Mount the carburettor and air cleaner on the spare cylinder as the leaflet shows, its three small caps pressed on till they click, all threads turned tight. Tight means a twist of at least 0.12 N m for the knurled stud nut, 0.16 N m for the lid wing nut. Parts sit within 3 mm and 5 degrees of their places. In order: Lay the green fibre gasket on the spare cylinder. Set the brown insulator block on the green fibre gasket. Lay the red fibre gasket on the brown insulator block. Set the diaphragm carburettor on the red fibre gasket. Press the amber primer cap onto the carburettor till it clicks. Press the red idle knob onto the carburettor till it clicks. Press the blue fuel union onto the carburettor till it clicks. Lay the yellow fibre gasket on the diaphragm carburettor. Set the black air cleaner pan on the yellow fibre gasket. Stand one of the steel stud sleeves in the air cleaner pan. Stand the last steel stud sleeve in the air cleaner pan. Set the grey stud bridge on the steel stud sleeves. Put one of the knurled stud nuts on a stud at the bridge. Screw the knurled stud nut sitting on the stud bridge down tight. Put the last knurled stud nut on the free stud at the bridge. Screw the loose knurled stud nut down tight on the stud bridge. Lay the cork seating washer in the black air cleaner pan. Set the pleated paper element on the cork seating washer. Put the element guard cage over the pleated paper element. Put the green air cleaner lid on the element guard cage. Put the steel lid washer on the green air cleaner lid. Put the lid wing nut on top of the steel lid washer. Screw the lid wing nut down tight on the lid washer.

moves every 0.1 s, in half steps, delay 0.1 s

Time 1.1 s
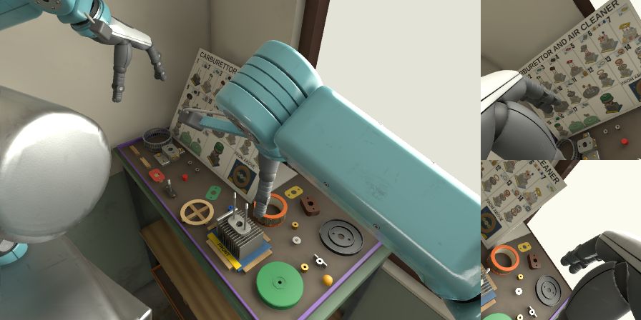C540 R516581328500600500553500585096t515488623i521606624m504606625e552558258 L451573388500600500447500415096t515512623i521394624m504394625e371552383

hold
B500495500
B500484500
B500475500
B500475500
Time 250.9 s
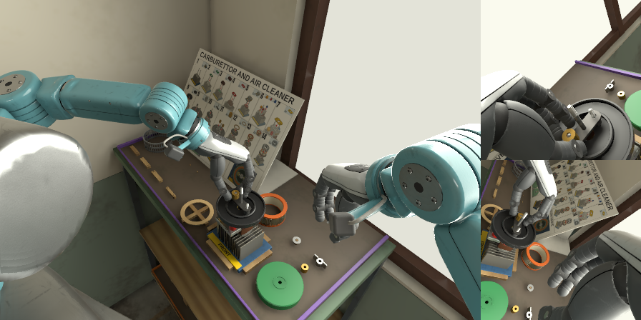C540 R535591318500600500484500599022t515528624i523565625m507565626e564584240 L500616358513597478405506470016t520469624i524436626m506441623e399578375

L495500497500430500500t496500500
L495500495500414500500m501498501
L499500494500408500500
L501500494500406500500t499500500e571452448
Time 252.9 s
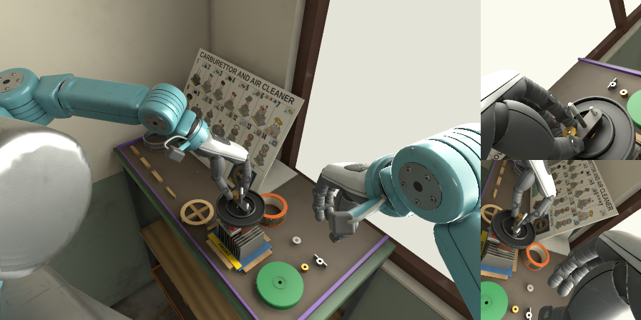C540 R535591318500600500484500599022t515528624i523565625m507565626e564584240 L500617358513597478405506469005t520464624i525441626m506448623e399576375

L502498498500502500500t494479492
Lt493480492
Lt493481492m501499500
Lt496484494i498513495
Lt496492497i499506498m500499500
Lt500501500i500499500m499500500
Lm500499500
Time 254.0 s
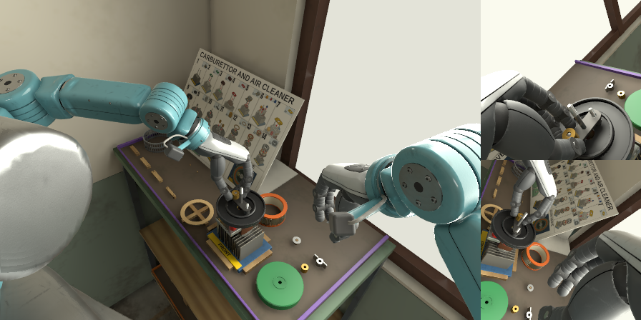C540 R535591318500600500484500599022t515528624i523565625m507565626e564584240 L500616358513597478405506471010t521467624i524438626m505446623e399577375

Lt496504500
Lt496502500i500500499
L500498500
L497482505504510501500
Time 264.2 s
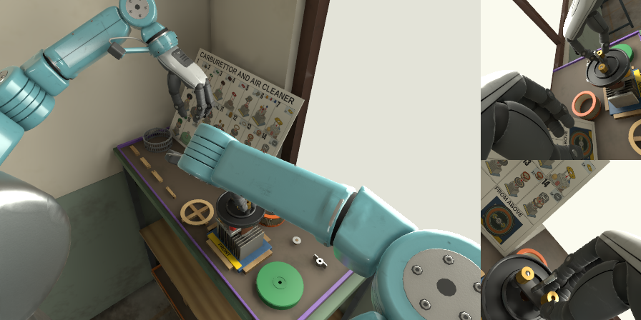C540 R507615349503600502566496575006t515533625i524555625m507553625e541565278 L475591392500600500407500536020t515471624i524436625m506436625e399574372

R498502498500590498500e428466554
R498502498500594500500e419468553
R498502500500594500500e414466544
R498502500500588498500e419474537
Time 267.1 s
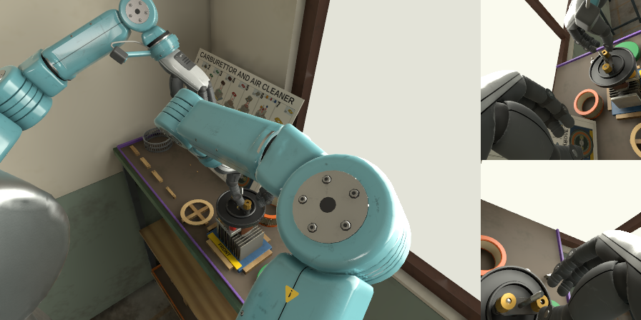C540 R508611347503600498599497516022t515528625i524565625m507566626e522553288 L477592389499600501403498526020t515471624i524436625m506436625e397574372

R535470462498422502500e584500404 L553522427511434506500
R543468453499422504500e590516389 L557526422511428504500
R550462445499422504500e586530377 L559524422512428502500
R558458434498422502500e578544366 L558524420514428502500
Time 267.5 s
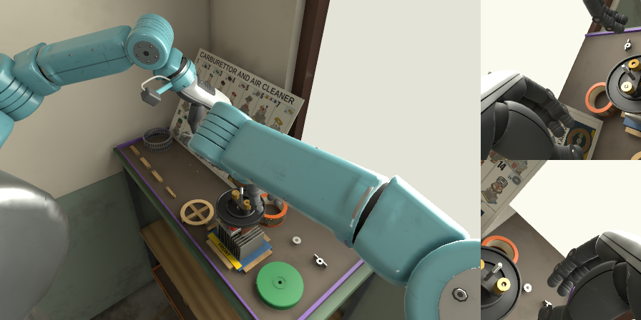C540 R516604339502600499573499568022t515528625i524565625m507566626e540552267 L488597374491599507403493477020t515471624i524436625m506436625e397568370

R565458427500422502500 L559524422514426502500
R560462434500422502500 L557522422516428499500
R552468443498422500500 L555524424518430499500
R543472455498426500500 L547522436516440499500e608512426
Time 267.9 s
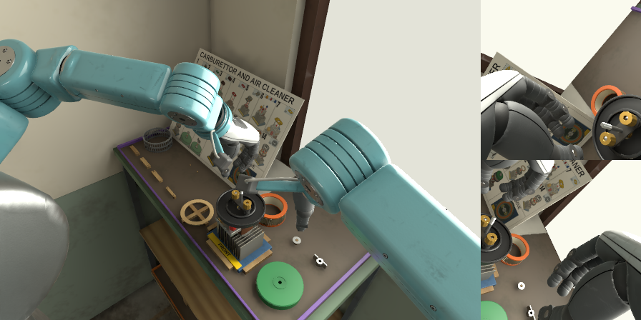C540 R529595325501600500524500597022t515528625i524565625m507566626e554564240 L500602358485598513429498430020t515471624i524436625m506436625e416557357

R538478460500434502500 L537516450514454498500e588532444
R525486476500458500500 L520510471508472499500e551524466
Le520510487
hold
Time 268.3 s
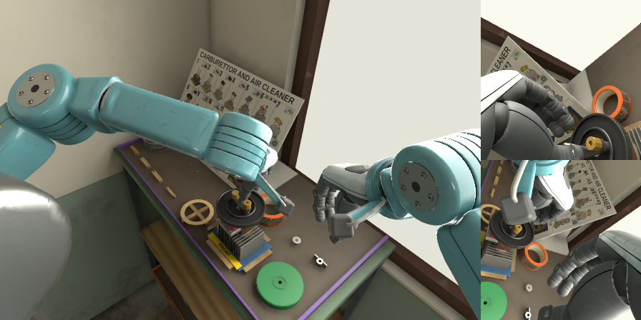C540 R536591318500600501484499599022t515528625i524565625m507566626e557573231 L507605349481597516452505412020t515471624i524436625m506436625e434561345

R498502500498500500500 L500500502
hold
hold
L500514500
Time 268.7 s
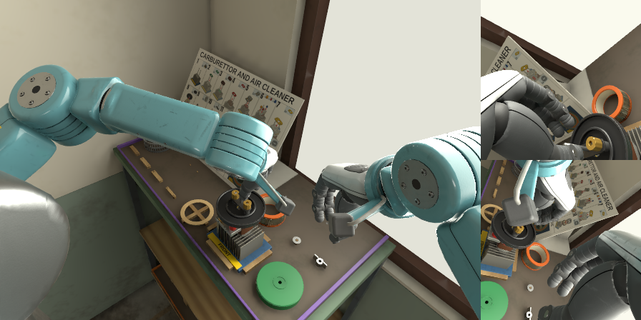C540 R535591317500600500484500599022t515528625i524565625m507566626e557573231 L507605349481597516452505412020t515471624i524436625m506436625e435561345

R500500502 L500530500
L500536500
L500534500
L500532500
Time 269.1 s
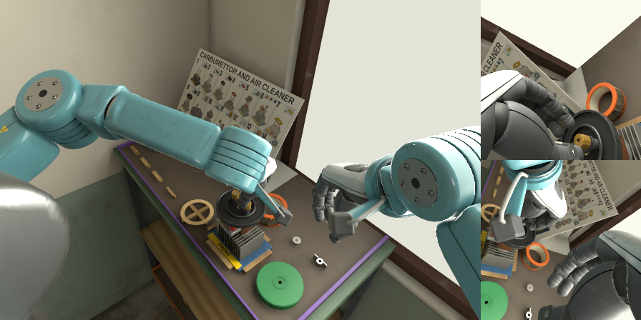C540 R535591318500600500484500599022t515528625i524565625m507566626e557573231 L507611349481597516452505413020t515471624i524436625m506436625e435563346

L500528500
L500516500
hold
hold
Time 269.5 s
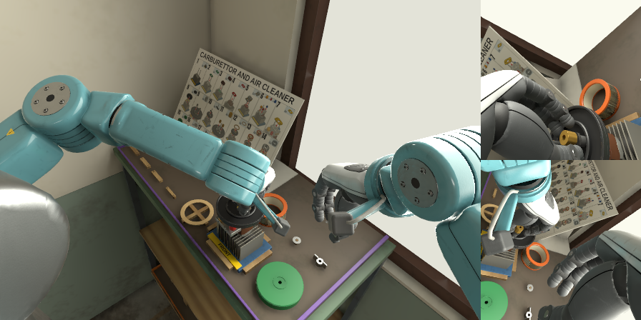C540 R535591318500600500484500599022t515528625i524565625m507566626e557573231 L507616349481597516452505413020t515471624i524436625m506436625e436566347

L500500500500502500500t500497500i500502500m500502500
L500500500500512500500t500495500i500504500m500504500
L496500499500552500500
L493500497500592500500t500499500i500499500m500499500
L492500499498612500500t500492498i499503499m500503499
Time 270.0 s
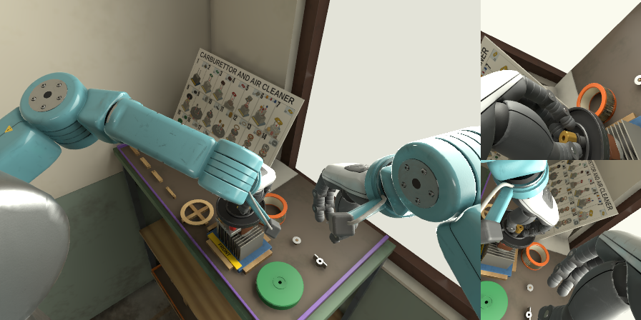C540 R535591318500600500484500599022t515528625i524565625m507566626e557573231 L507616349484597519438505422013t516467624i524439625m506439625e432566351

L492500501498618500500t501483494i499508498m500508497
L494500501500610498500t502476490i498513496m499512495e425544561
L498498502500602498500t502477490m499512495
L500498502500576498500t501489496i499505498m500505498
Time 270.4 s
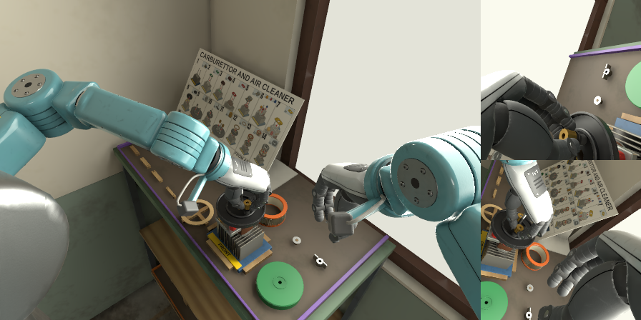C540 R535591318500600500484500599022t515528625i524565625m507566626e557573231 L506616349503597525400505493007t516463623i523441625m506441624e414573366

Lt500501500i500499500m501499500
L504500499500484500500t499502500i500498500m501497500
L504500497498440502500t499502500i500497500m500497500e530484483
L504500497498412500500
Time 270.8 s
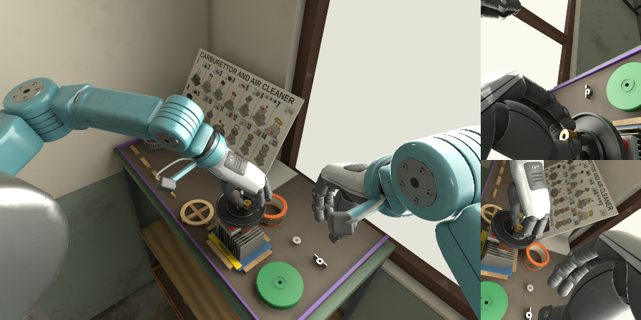C540 R535591318500600500484500599022t515528625i524565625m507566626e557572231 L506616349510597523402505520010t516465624i523441625m507440625e411577369

L506500497500394500500
L506498499502384500500i500501500
L508498501502380500500t501499500i500501500
L509500503502390500500t500499501i500501501m500502501
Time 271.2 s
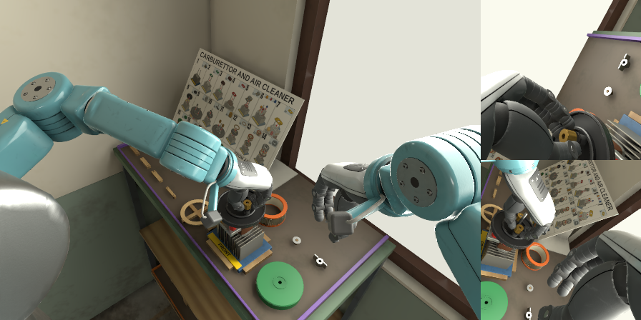C540 R535591318500600500484500599022t515528625i524565625m507566626e557573231 L506616349491597522414504449013t515466624i523439625m506438625e424571360

L504500501502434500500t500498500i500499500m500501500
L500500500502490500500t501487496i499504499m500505498e508494489
L494500499502550502500t502477490i499509496m499510495
L491500497500594500500t502479491m499508496
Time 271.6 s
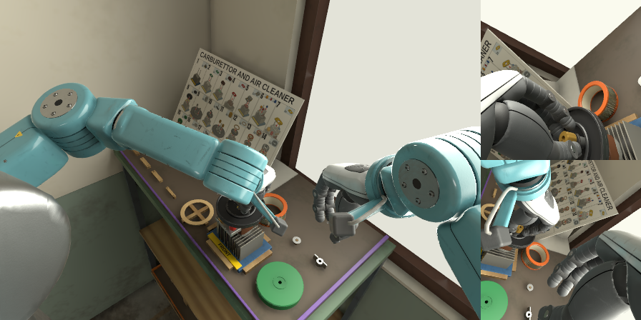C540 R535591318500600500484500599022t515528625i524565625m507566626e557573231 L507616349482597516448505415011t515466624i523440625m506440625e435570350

L492500501500616500500t501482493i499506498e408522581
L494498503500618500500t500481492i499507498m500510495e408530571
L497498505500610500500t499479491i498508497m500511495
L499498504500602498500t499479492i498509497e447536537
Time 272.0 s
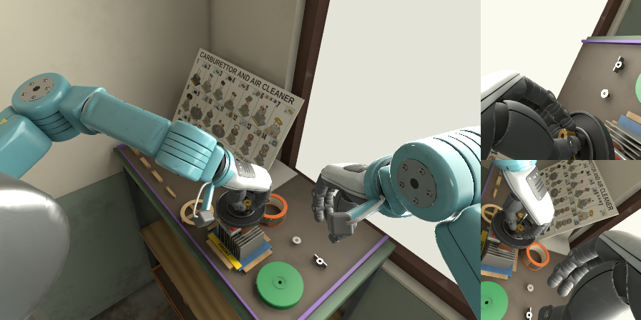C540 R535591318500600500484500599022t515528625i524565625m507566626e557573231 L506616349498597525403504475006t518462623i523442624m506441624e418574365

L503498504500572498500t499490497i499504499m500505498
Lt500500499i500499500m500499500
L504500499500480500500t500500499m500498500e510500496
L504500499500436500500t500500499i500498500m500497500e526488486
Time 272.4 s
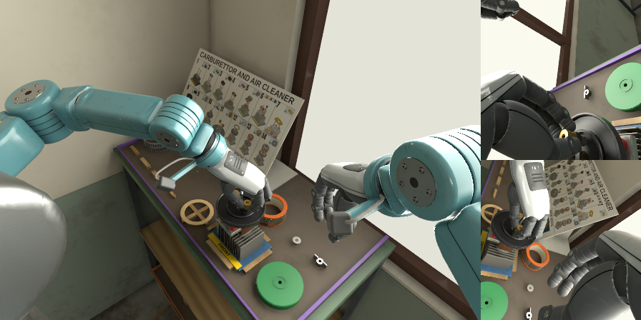C540 R535591318500600500484500599022t515528625i524565625m507566626e557572231 L506616349511597522404505526007t518464623i523442624m506441624e411579370

L504500499500410500500
L506500499500394500500t500499500
L508500499500382498500m500501500
L508500501500380500500e594464416
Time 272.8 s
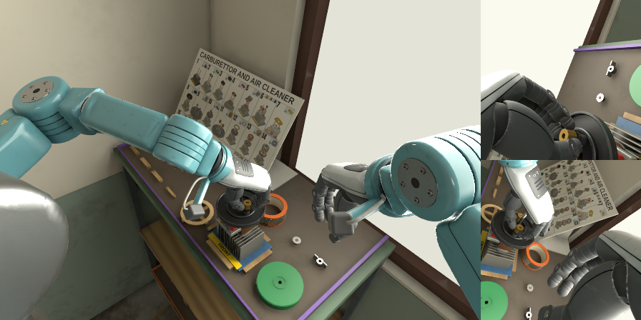C540 R535591318500600500484500599022t515528625i524565625m507566626e557572231 L506616349496597524406504466011t518465623i523440624m506439624e420574364

L507498503502396500500t497504501i501500501m501501501e580474416
L504498501502442500500t498495499i500500501m500501500
L500502500500498500500t500482494i499506498m500506497
L496502499500556500500t503471488i498513495m499512494
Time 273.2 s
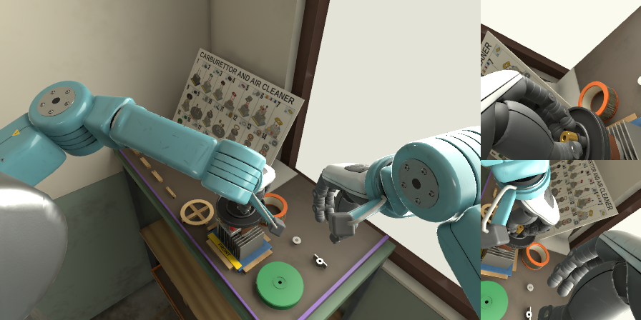C540 R535591317500600500484500599022t515528625i524565625m507566626e557572231 L507615349482597516450505414013t516467624i524439625m506440625e436570349

L492500499500598500500e422502571
L492500501500616500500t501475488m499513494
L494500503500618500500t499477490i498508497
L497500505500610500500t498480491i498507497m500511495e428540554
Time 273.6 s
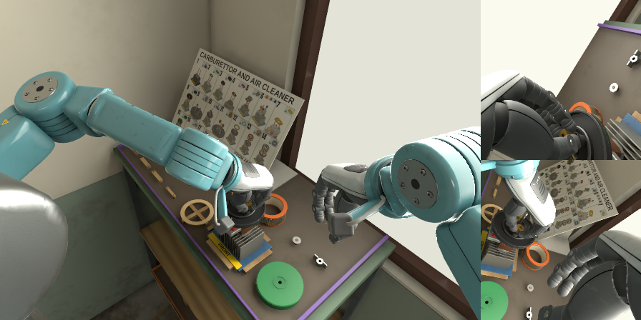C540 R535591318500600500484500599022t515528625i524565625m507566626e557573231 L506616348493597524410505457003t519461622i524444624m505441624e422571361

L499500506500600498500t497484493i499506498m500509496
L501498506500568498500t499492497i500503499m501504498e469528521
L503498504500526498500t500500499i501500500m500499500
L504500501500476498500t500501500i500499500e508500497
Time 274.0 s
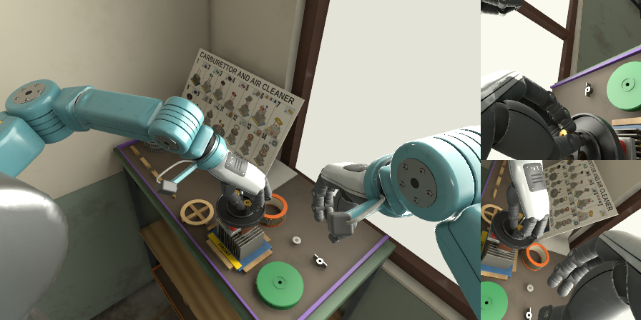C540 R535591318500600500484500599022t515528625i524565625m507566626e557572231 L506616349510597523403504524004t520461623i524443624m505441624e411579370

L504500499500434500500i500498500m499498500
L504500499500408500500
L506500499500392500500m500499500
L508500501500382498500
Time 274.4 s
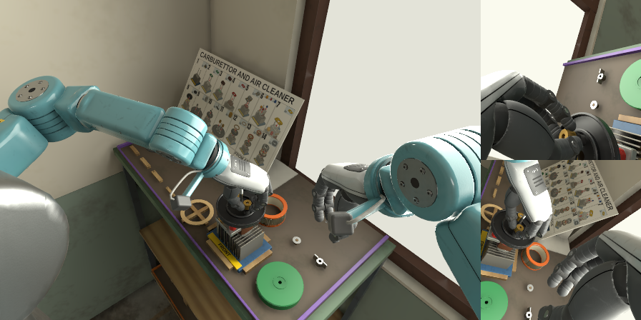C540 R535591318500600500484500599022t515528625i524565625m507566626e557572231 L506616349500597525401504484008t520463623i524441624m504439624e417575366

Re500500500 L509500503502380498500t500499499i499500500e594472416
L507500503502400500500t496504501i500496501m502502501e581484420
L504500501502448500500
L500502500500504500500t497500501i500498501m501499501
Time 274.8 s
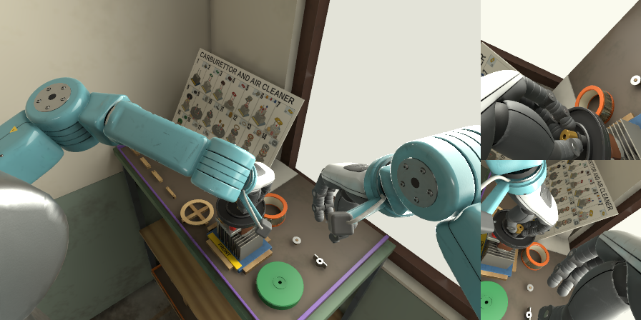C540 R535591318500600500484500599022t515528625i524565625m507566626e557572231 L507616349482597517445505417012t518466623i524440624m505439624e435569351

L496502499500562500500t500486496i499506499m500504498
L493500497498602500500t502476491i498512496m499509495e420506573
L492500499498616500500t502475490i498513496m499511495
L492498501500616500500t501476490m499512495
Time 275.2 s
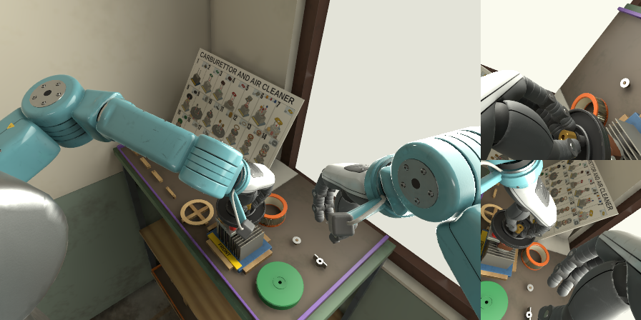C540 R535591318500600500484500599022t515528625i524565625m507566626e557573231 L506616348489597522420505440007t517463623i523442624m506440624e427570358

L496498503500608498500t500478491e427536552
L499498504500598498500t499483493i499507497m500509495
L503498506500564498500t499493497i500503499m501504498
L505498503498522498500t499500500i500499500m500499500
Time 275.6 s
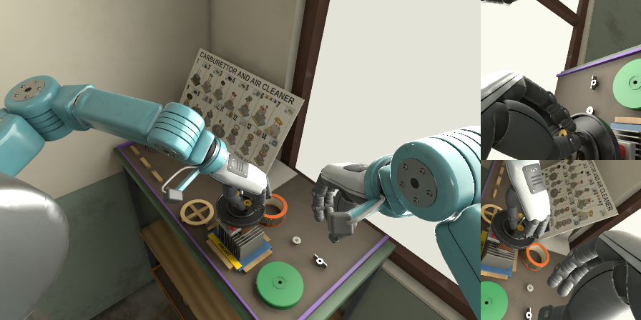C540 R535591318500600500484500599022t515528625i524565625m507566626e557573231 L506616349508597524401504515004t519461623i523443624m505441625e412578369

L504498501498472500500t499501500i500498500m500498500e509494494
L504500499500430500500t498501499i499497500m500497500
L504500499500404500500t499500499
L506500499500390500500
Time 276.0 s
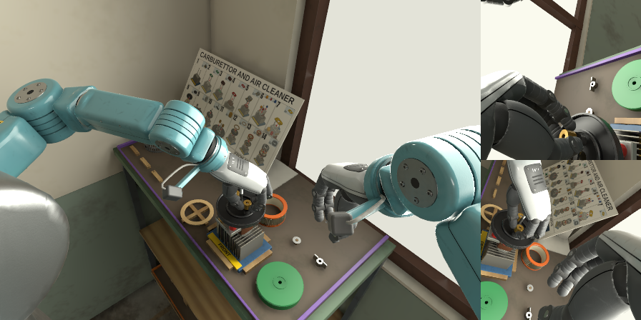C540 R535591318500600500484500599022t515528625i524565625m507566626e557573231 L506616349504597524400504501009t519464624i524441624m505439624e414577368

L508500499502382500500
L508500501502380500500t500498500i500501500e593474412
L507498503502404500500t497504501i501496501m501503501e573482424
L504498501502452500500t498493498i500501500m501503499
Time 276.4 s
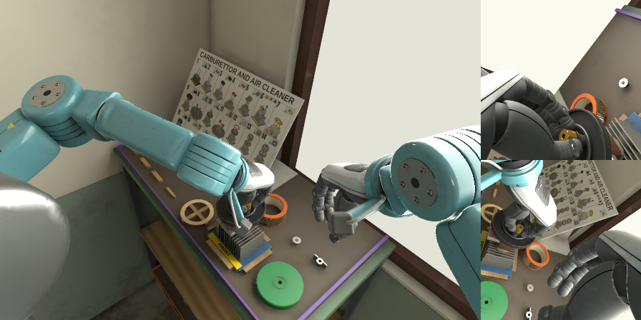C540 R535591318500600500484500599022t515528625i524565625m507566626e557573231 L506616349485597519433504426012t518466623i523440624m506438624e431570354

L500500500500510500500t500480492i499508497m500508496
L495500497500566500500t502472488i498513495m499511494
L491500497500604500500t502474489i499511496m499511495
L492500501500618500500t501473487i499510496m499513493e404526582
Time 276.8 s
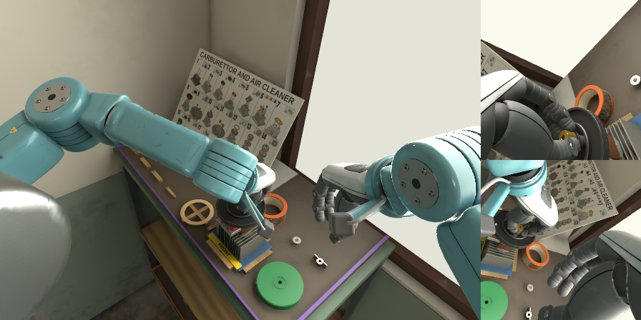C540 R535591318500600500484500599022t515528625i524565625m507566626e557573231 L507616348485597520433505426006t518462622i523443623m506441624e431569354

L494500503498616500500t500475488m500514493e412536569
L497500505498608500500t498477490i498510497e431536549
L501498506500596498500t497480491i498508497m500513494
L503498504499562496500t496482493i498507498m500510496
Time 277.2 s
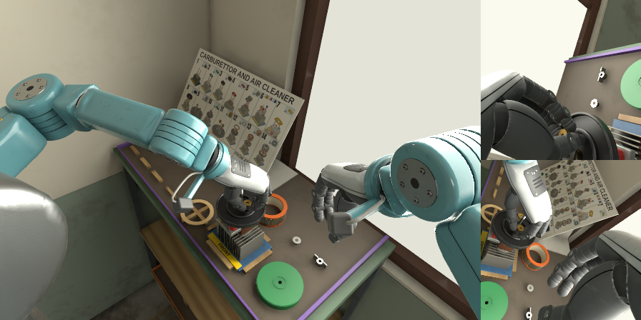C540 R535591318500600500484500599022t515528625i524565625m507566626e557573231 L506616349504597524400504500003t520460622i524444623m506441624e414575368

Lt495484494i499504499m500508497
L505498503500506498500t495487495i499503499m501506497
Lt494490496i499502499m500505497
Lt494492497i499500500m500503498
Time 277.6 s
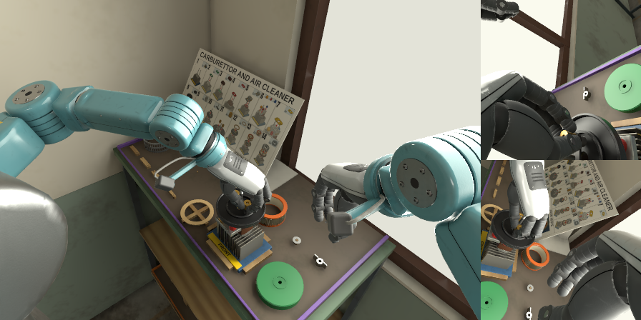C540 R535591318500600500484500599022t515528625i524565625m507566626e557573231 L506616349511597522404505527004t519462623i523444624m506441624e411580370

L504500501t493494497i500499500
Lt495495498
L505500503500498500500t499497499m500502499
L505500503500492500500t502499500m500499500
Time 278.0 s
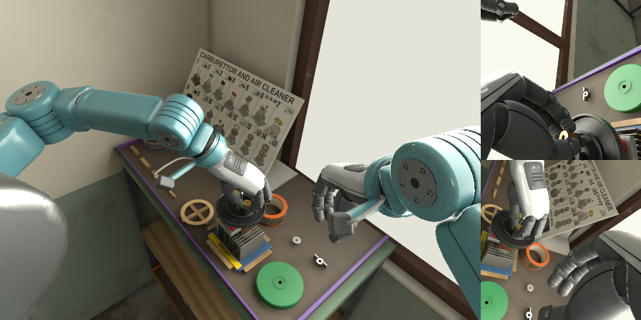C540 R535591318500600500484500599022t515528625i524565625m507566626e557573231 L506616349511597522404505527007t517464623i523443624m506441624e411580370

L502500502500462500500t502500500i500499500e511488492
L502502500500428500500t501500500i500498500m500498500
L504502499500404500500
L506500499500390500500m500499500
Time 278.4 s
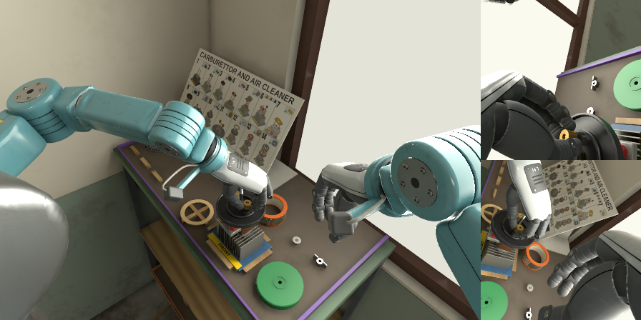C540 R535591318500600500484500599022t515528625i524565625m507566626e557572231 L506616349504597524400505499010t519465624i524441624m506439625e414577368

L508498501502382500500t500500499
Re500500498 L509500503502380500500e596476414
L506500501502408500500t496502501i500496502m500500501e571484426
L502498500502458500500t498489497i500501500m500504499
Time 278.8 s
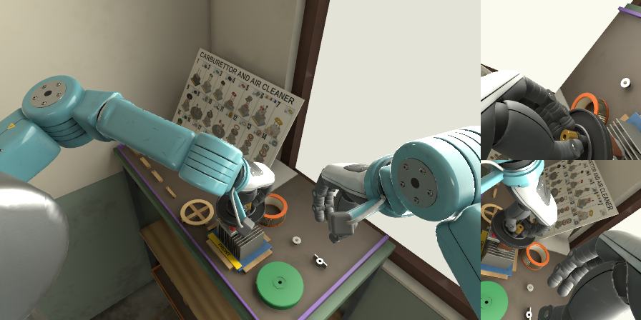C540 R535591318500600500484500599022t515528625i524565625m507566626e557572231 L507616349485597519435505424013t518467623i523440624m506438624e432570354

L498500500500516500500t500476491i499508497m499510495
L496500499500572500500t503468485i498515494m499514493
L494500499500606500500t503472487i498511496m499512494e415508576
L494500501498618500500
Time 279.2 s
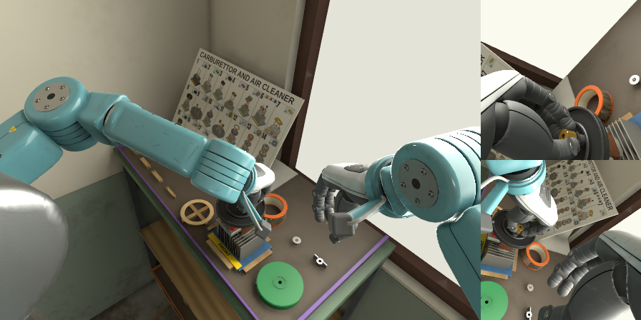C540 R535591317500600500484500599022t515528625i524565625m507566626e557572231 L506616349485597520431505428006t517462623i523442623m506441623e431569354

L496498503498616500500t501475488
L498498502500608498500t500477490m500510496
L501498504500594498500t499483493i499507497m500507497
L502498502500556498500t500494498i500503499m500502499e478524516
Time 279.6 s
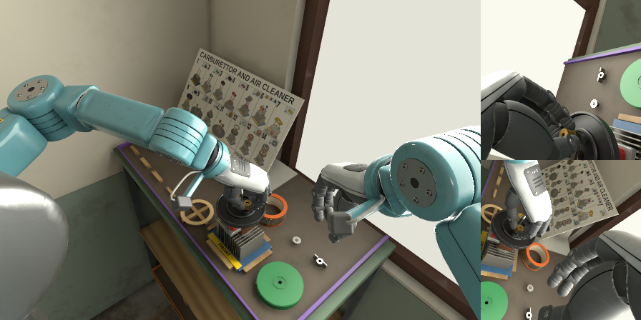C540 R535591318500600500484500599022t515528625i524565625m507566626e557572231 L506616349504597524400504502005t518461623i523441624m505442624e414577368

L504498501500512498500t500500499i500499500m500499500
L504500499500462498500t500501500i500498500m500498500e511488492
L504500497500422500500
L506500497500398500500
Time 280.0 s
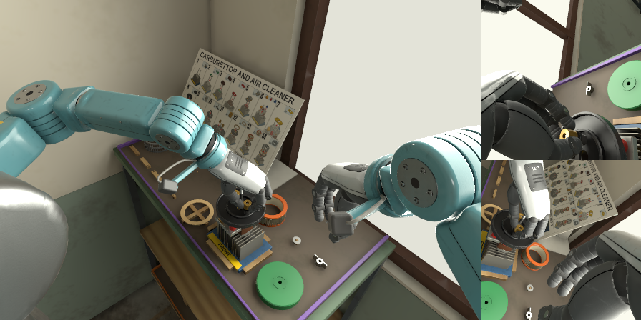C540 R535591318500600500484500599022t515528625i524565625m507566626e557572231 L506616349508597524401505513009t519464623i524440624m505441624e412579369

L508500497500386498500
L508500501500380498500t500498499e591466425
L509500503502380500500t498501500i500496501m501498501e594480414
L506498501502418500500t497503501i500500502m501501502e566490433
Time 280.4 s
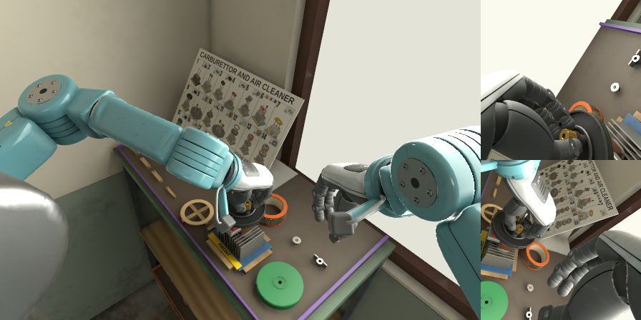C540 R535591318500600500484500599022t515528625i524565625m507566626e557572231 L506616349489597521423504437011t518465623i524439624m505440624e428571358

Lt498502501
L498500500500530500500i500503500m501502500
L493502497500580500500t500492498i500504498m500504498
L491502497500608500500t500499500i500502500m500501500
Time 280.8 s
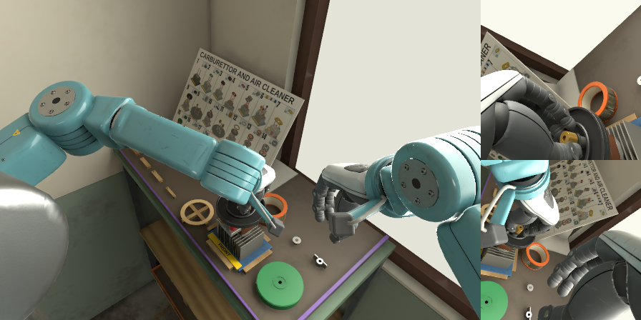C540 R535591318500600500484500599022t515528625i524565625m507566626e557572231 L507616349484597518442505419014t515469624i524439626m506440626e434570352

L492500499500618500500t500495499i500502500m500502499
L494500501500614500500t501488496i499506498m500507497e419538561
L496500501498606500500t502479492i498510496m499511495e436532543
L500498500498588500500t501487496i499506498m499506497
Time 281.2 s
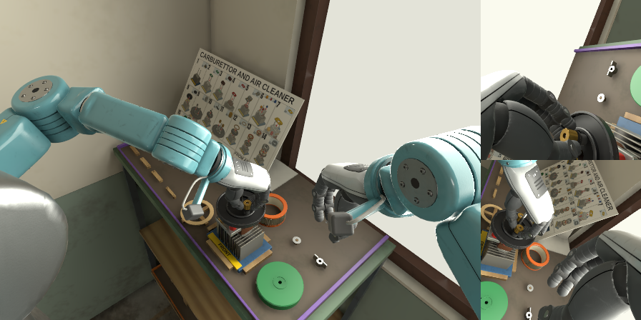C540 R535591318500600500484500599022t515528625i524565625m507566626e557572231 L506616349502597525401505487009t516465624i524441625m506442625e416576367

L502498500500546498500t500499500i500501500m500501500
L502498500500500498500t500502501i500498501m501497501
L502500498498452500500t499503500i500497500m501496500
L502500498498418500500t500503500i500496500m500496500
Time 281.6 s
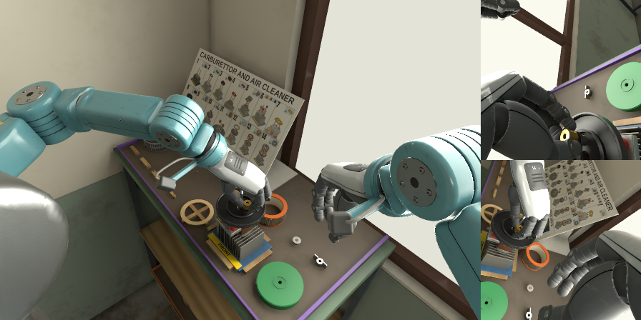C540 R535591318500600500484500599022t515528625i524565625m507566626e557572231 L506616349511597523403505523010t516466624i524441625m506442625e411580370

L504500497500398500500
L506500499502386500500t500501500
L508500501502380500500m500498500
L509498503502382500500t499499500i500501500m500501500
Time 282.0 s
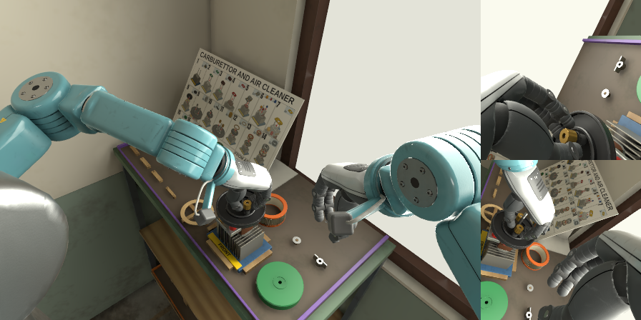C540 R535591318500600500484500599022t515528625i524565625m507566626e557572231 L506616349493597523411505454016t516468624i524437625m506438625e423571361

L504498501502420500500i500501500m500501500
L500498500502474500500t501489497i499505499m500505498
L496500501500536502500t502477492i498510497m500510496e472494525
L493502497500584502500t504468486i498515494m499515493
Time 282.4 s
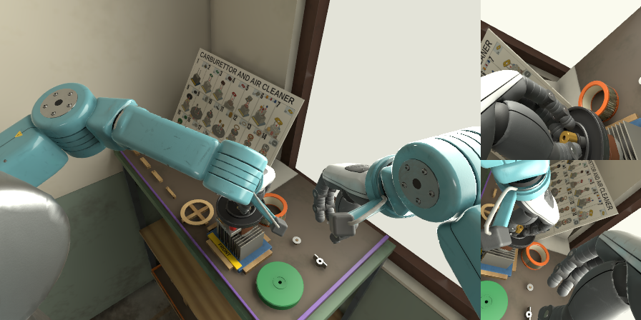C540 R535591318500600500484500599022t515528625i524565625m507566626e557572231 L507616349482597516450505414013t515467624i524439625m506439625e436570350

L492500499500610500500t503473488i499511496m499512495
L494500501500618500500t501476490e407530576
L496500503500614500500t500479491i498510496m500510495
L498500502500604498500t499482493i498508497m500508496e440536542
